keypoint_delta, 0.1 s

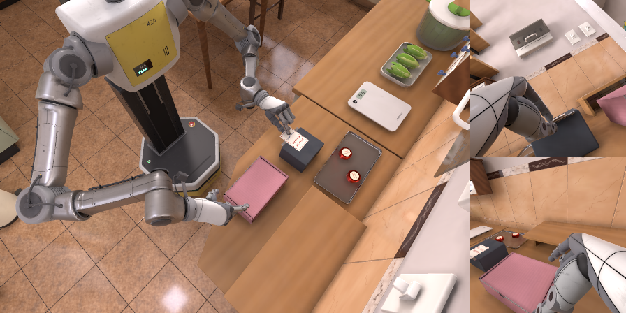R -17 767 216, 37 76 53, 86 -6 -50, 62, tips 10 -2 134, 16 104 136, 7 47 80, -11 43 72. L 185 814 486, 49 55 -67, -42 83 37, 0, tips 17 -41 135, 17 -61 136, 7 -47 80, -11 -44 72. Base. Camera 896, -1 90 43, 100 1 0

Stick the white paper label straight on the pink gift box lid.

R500500500504500498496500502t501501500i500500500m500500500r500500500 L500500500t501497500i501505500m500501500r500500500 B500500500
